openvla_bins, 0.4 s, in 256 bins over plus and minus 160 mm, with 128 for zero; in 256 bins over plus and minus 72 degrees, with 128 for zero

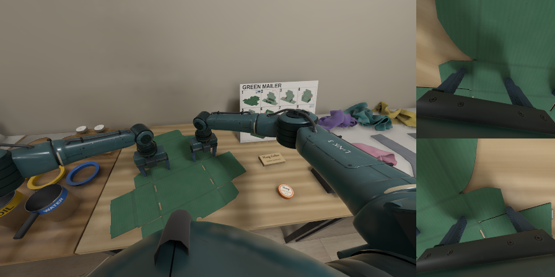R -19 87 671, 0 73 68, 94 -23 25, 89. L -226 140 613, 0 73 68, 94 -24 26, 90. Base. Head -10 43. Camera 535, 0 -73 -68

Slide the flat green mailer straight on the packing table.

154 124 133 129 139 138 209 147 107 150 128 139 138 206 128 128 128 128 128
